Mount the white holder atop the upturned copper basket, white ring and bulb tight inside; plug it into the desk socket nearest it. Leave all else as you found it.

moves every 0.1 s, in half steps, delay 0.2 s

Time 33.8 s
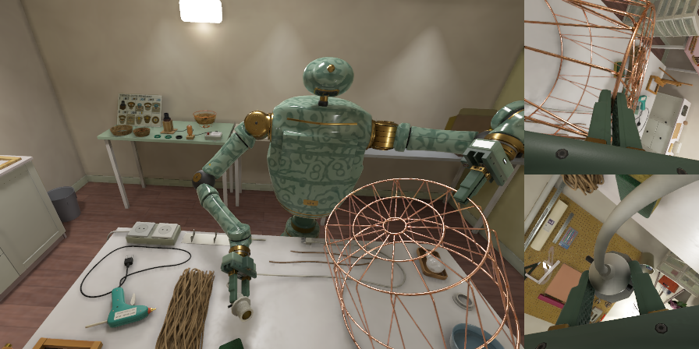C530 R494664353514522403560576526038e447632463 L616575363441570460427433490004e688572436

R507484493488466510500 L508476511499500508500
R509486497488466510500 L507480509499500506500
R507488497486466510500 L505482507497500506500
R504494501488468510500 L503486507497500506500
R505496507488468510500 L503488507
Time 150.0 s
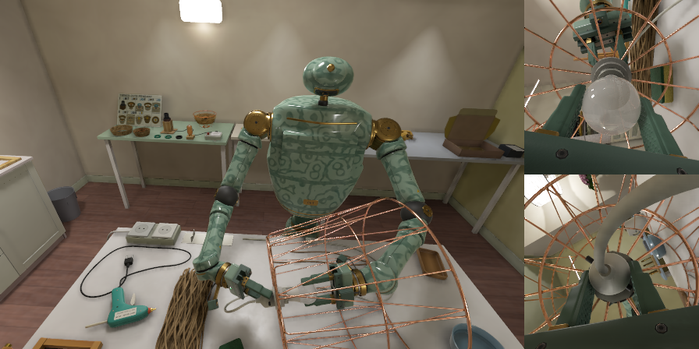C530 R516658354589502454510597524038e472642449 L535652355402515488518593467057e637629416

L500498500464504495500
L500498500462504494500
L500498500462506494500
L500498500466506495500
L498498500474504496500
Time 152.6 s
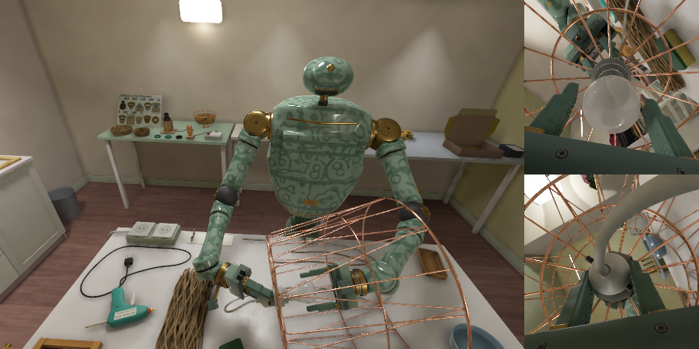C530 R516658354589501454510597522038e472642449 L541651356402515487519558421072e643631419

L601482515464508497500
L601482515466506497474
L587484513478496497500
L569484510492484499500
L547482511496474501500
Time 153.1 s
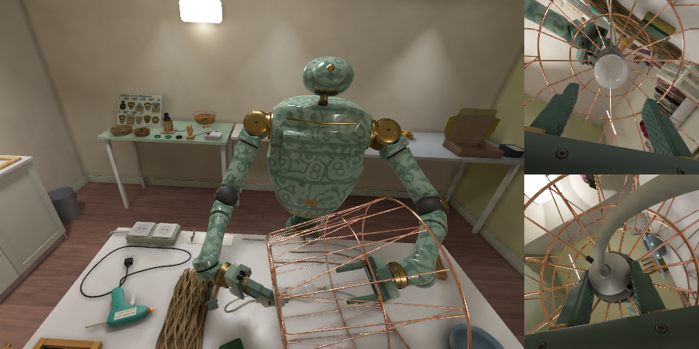C530 R516658354589501454510597522038e472642449 L567647359402515486518530406046e662628428

L532480513496468501500
L530476519496466501500
L532472529495464503500
L540468544493466505500
L548468560489470506500
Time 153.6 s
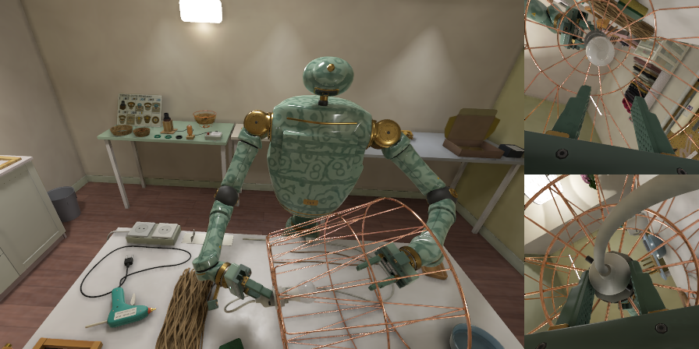C530 R516658354589501454510597522038e472642449 L579642363410514460543526413046e677625443

L552476569489478508500
L554486573489488506500
L555500577489500506500e495534629
L558512582487510504500
L560522584487518504500
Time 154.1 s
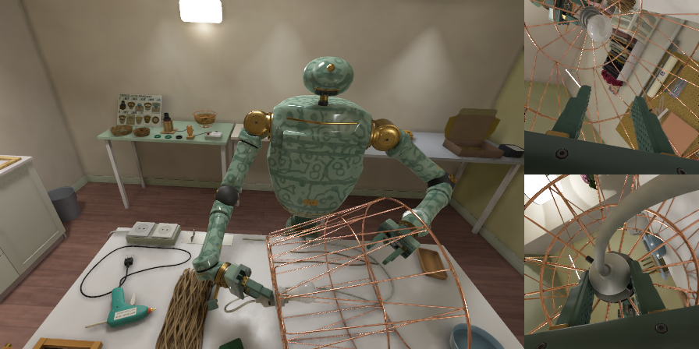C530 R516658354589501454510597522038e472642449 L595637382419504441558522421046e685626471

L558534586490524502500
L554542585492530501500
L548546582492536499500
L540550581492536497500
L533554578495536493500
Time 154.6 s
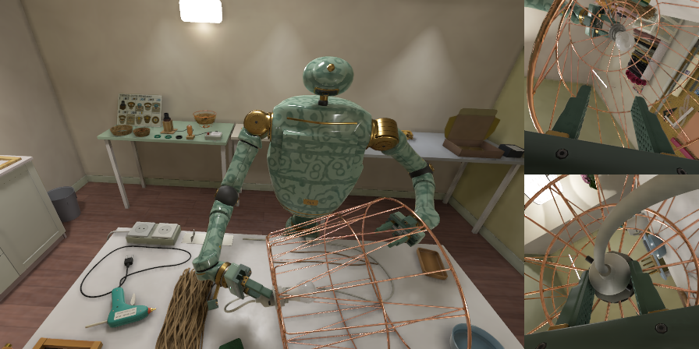C530 R516658354589501454510597522038e472642449 L609645403409500458541515410046e683626492

L523558576498536490500
L513560573498536486500
L501560571497532481500
L490560569497530477500
L476560565496526473500
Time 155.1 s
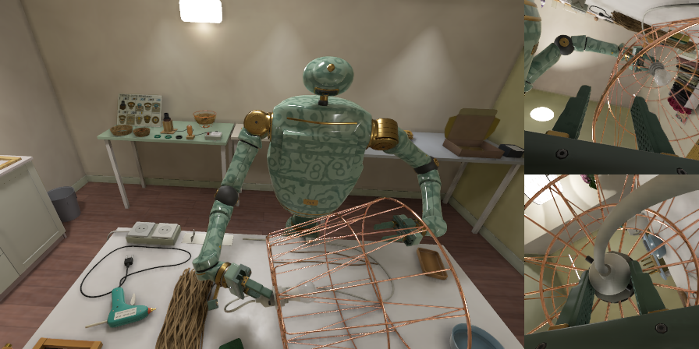C530 R516658354589501454510597522038e472642449 L615660423401508489511509401046e687620490

L463556557494520471500
L448554549495512467500
L439550539495506465500
L437544529494502463500
L438542519491500464500
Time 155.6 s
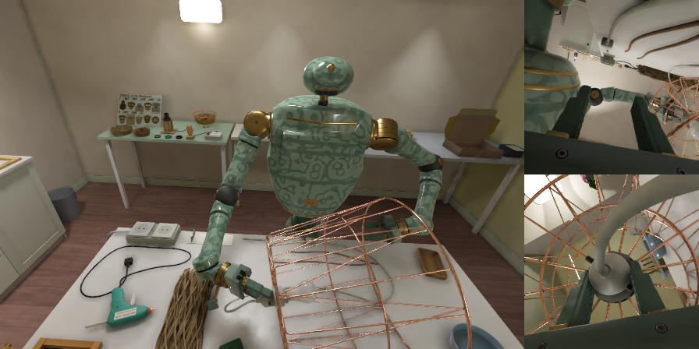C530 R516658354589501454510597522038e472642449 L605676439406535506495505400046e689618488

L438532509492498472500
L437518503494496483500
L435508500497498491500
L431502502
L431502502
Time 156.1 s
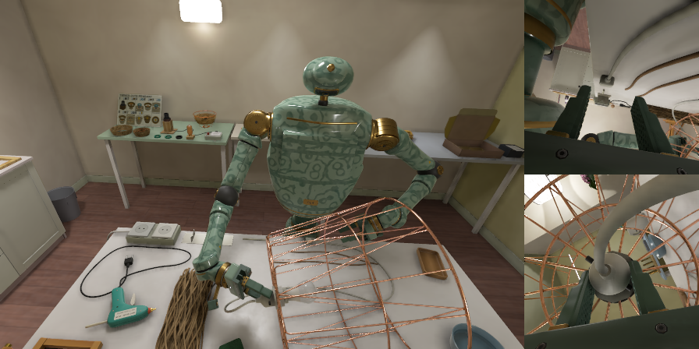C530 R516658354589501454510597522038e472642449 L587684443417556503496500400046e684627484

L433500502
L455500501
L484500500
hold
hold
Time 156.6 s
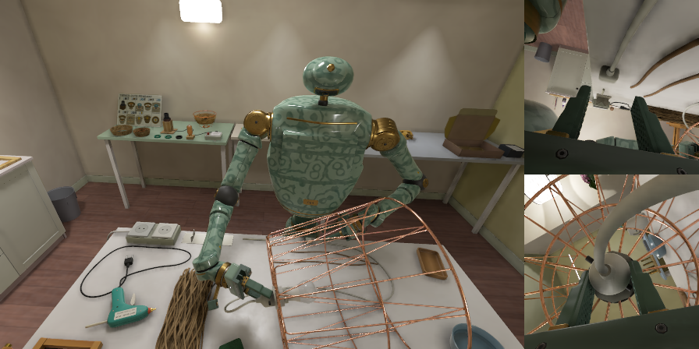C530 R516658354589501454510597522038e472642449 L571684443418557504496500400046e675638483

hold
hold
L479510505500502500495
L460520508502506498500
L458524508
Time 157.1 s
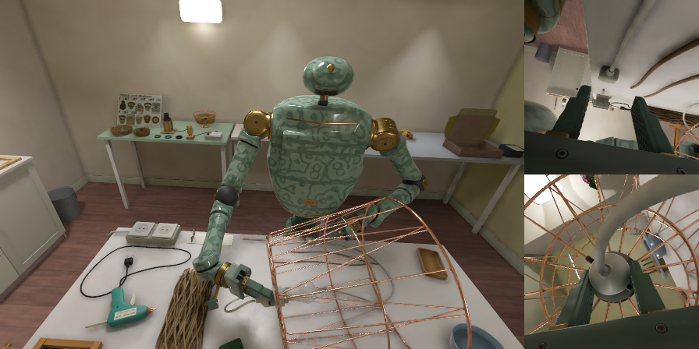C530 R516658354589501454510597522038e472642449 L570685444418557504495500400041e673639483

R500500500 L467522505500502500500
L471522504
L473522502
L479518503
L486510502
